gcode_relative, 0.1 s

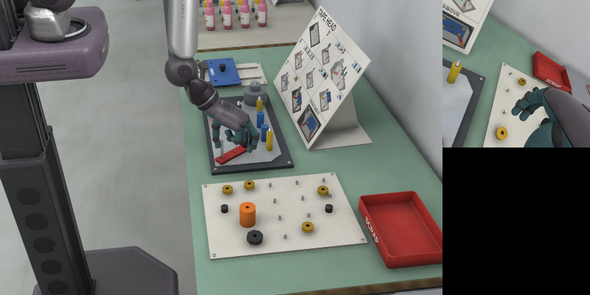R 447 -132 119, 0 0 -100, 96 -27 0, 64, tips 15 7 124, 24 86 125, 6 86 126, -10 40 66, -21 39 60. Base. Camera 330 -1174 845, 7 82 -57, 99 -11 -3

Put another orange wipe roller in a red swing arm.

G91 G1 X1.8 Y-24.2 Z-3.0 A-0.1 B-0.1 C-3.1 S64.2
